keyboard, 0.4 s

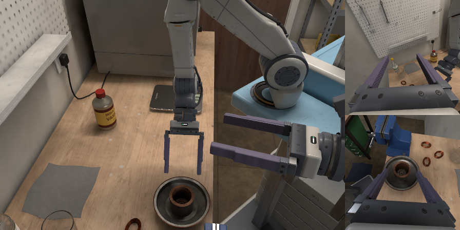R 25 646 483, -5 71 -71, -100 0 7, 80. L 83 329 318, -93 7 36, 37 17 91, 80. Camera 775, 0 67 74, 100 1 0

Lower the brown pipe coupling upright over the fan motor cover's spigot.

R> d1 r2 w1
